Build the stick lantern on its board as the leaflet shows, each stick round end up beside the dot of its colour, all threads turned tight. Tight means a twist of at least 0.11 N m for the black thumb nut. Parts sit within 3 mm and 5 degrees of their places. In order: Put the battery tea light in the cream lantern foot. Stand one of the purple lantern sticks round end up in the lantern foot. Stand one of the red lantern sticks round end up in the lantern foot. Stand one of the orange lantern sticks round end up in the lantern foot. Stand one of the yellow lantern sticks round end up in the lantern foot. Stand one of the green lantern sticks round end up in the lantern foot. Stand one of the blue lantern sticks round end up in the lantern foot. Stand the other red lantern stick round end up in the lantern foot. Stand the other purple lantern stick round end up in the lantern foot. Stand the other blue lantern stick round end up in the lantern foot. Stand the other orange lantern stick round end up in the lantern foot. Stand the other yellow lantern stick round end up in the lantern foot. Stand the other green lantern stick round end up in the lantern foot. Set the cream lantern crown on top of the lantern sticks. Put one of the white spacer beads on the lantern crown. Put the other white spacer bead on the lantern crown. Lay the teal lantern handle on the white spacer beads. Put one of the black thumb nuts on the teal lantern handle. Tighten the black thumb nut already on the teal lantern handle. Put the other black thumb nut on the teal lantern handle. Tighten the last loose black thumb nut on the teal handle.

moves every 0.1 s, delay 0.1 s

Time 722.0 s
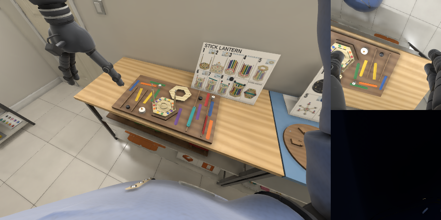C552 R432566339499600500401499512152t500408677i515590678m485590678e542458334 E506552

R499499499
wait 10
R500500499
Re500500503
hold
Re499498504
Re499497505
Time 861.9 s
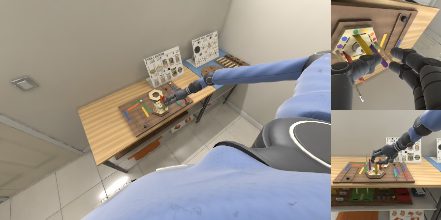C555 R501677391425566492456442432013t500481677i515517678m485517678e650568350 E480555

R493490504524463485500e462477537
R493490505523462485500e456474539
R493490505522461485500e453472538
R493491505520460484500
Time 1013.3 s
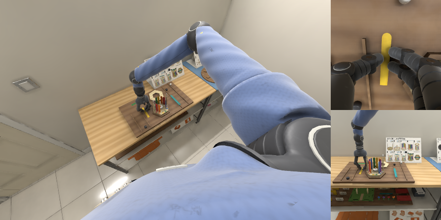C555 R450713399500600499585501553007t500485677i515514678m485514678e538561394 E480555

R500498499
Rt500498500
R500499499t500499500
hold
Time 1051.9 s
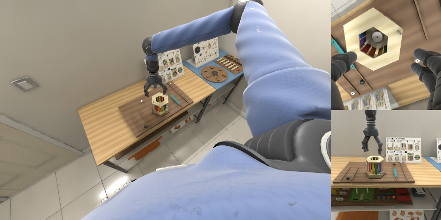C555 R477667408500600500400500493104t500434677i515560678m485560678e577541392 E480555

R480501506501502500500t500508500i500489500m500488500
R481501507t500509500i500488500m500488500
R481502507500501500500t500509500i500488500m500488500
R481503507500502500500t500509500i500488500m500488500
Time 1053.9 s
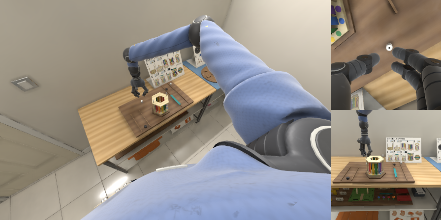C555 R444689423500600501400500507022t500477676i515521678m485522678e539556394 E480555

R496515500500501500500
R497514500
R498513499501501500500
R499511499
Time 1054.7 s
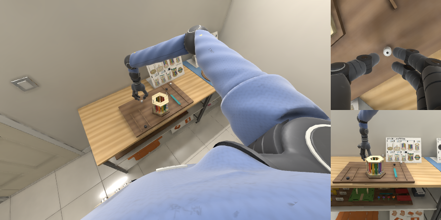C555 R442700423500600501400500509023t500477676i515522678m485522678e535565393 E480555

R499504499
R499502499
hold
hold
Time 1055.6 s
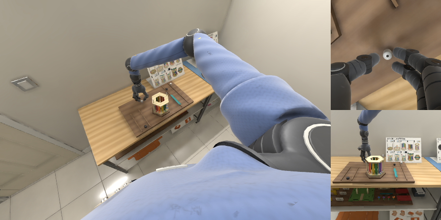C555 R442705424500600501400500509023t500477676i515522678m485522678e534569393 E480555

R500508498
R500506499
hold
R499500499
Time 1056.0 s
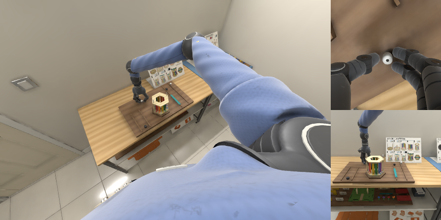C555 R442710423500600501400500509023t500477676i515522678m485522678e533572392 E480555

Rt500503500i500497500m500497500
Rt500504500i500496500m500496500
Ri500496500
Rt500504500i500496500m500496500
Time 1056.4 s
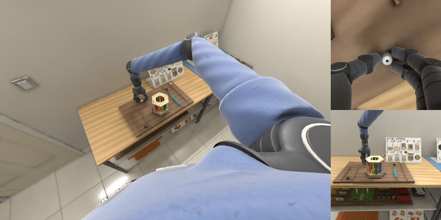C555 R442710423500600501400500509017t500479676i515519678m485520678e533572392 E480555

Rt500504500i500496500m500496500
Rt500504500i500496500m500496500
Rt500504500i500496500m500496500
Rt500499500i500495500m500496500
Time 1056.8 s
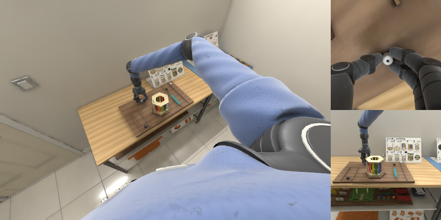C555 R442710423500600501400500509010t500483676i515515678m485516678e533572392 E480555

Rt500501500i500499500m500499500
Rt500504498i500498499m500498499
R500498498t500507497i500498498
R500495498t500507497i500496498m500496498
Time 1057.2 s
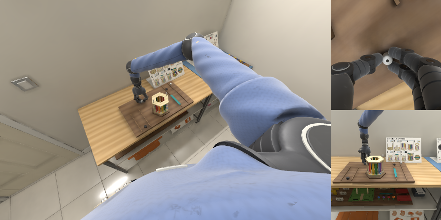C555 R442710423500600501400500509008t500484676i515514678m485515678e533572392 E480555

R500492499t500506498
R500487499t500505499
R499484499
R499488499
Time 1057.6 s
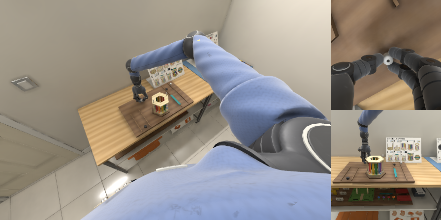C555 R442706423500600501400499509007t500485676i515514678m485515678e534570392 E480555

hold
hold
hold
R500491498
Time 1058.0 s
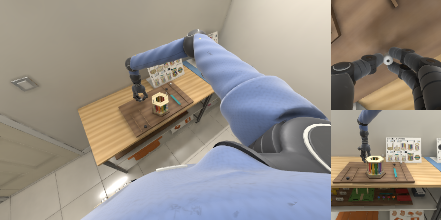C555 R442704424500600501400500509007t500485676i515514678m485515678e535569393 E480555

R502481496500499500500
R509468490499496500500
R518459483499493500500
R525456477498491500500e533471504
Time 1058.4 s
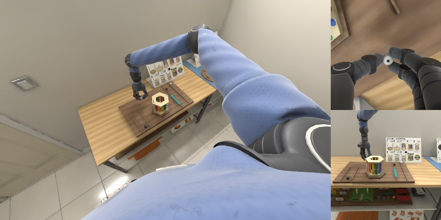C555 R445695421499600500400499505007t500485676i515514678m485515678e539564394 E480555

R530457473498490500500e536471503
R532459471498489500500
R533461469497489500500
R533462469497489500500e538474497
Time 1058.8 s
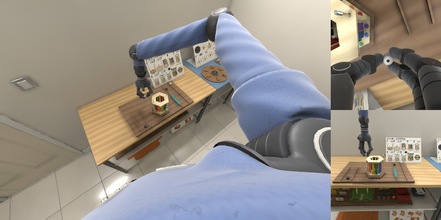C555 R458676409498600499401498489007t500485676i515514678m485515678e556551395 E480555

R533465470497490499500
R529471473498492499500
R523481477498495500500e523483495
R514493486e512484497
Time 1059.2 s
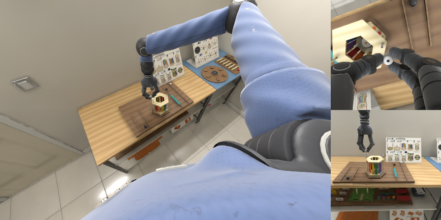C555 R471663397498600497403497476007t500485676i515514678m485515678e572541393 E480555

R506504493499499499500e500492499
R502505497e497497500
hold
hold
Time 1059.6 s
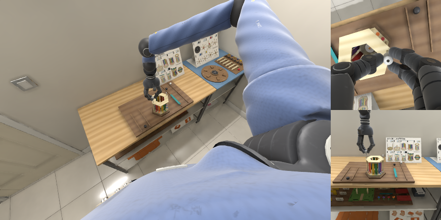C555 R474663395499600496403498474007t500485676i515514678m485515678e574535392 E480555

R500499498
hold
hold
hold
R499501498501500501500
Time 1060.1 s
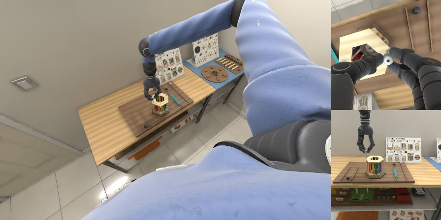C555 R474663395499600496403498474007t500485676i515514678m485515678e574535392 E480555

R499502498502500502500
R500503498
R500504499
R499505499
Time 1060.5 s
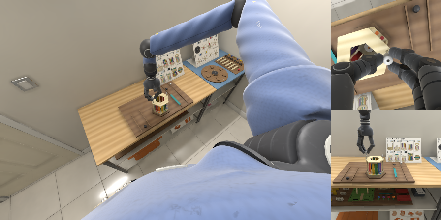C555 R474665395497600498403496474007t500485676i515514678m485515678e576536392 E480555

R499505499
R499505498
R500504498
R500504498
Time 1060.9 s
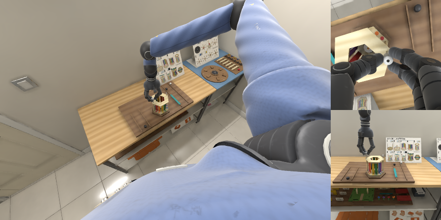C555 R474667395497600498403496474007t500485676i515514678m485515678e575538392 E480555

R499504499
R499504499
R499504498
R500504498
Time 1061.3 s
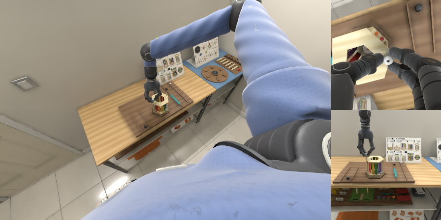C555 R474670395497600498403496474007t500485676i515514678m485515678e575540393 E480555

R500504499
R500505499
R499505498
R499504498
